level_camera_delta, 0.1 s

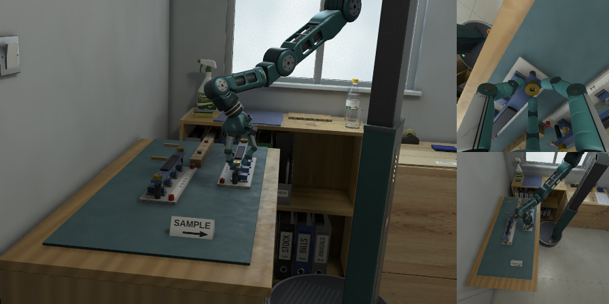R 45 459 1524, 0 100 0, -100 0 -1, 34, tips 0 -26 153, 22 13 152, -22 13 152. Base. Camera 1409, 1 27 96, 100 -5 0

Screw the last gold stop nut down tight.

R500501500500500500499t500501500i500500500m500500500
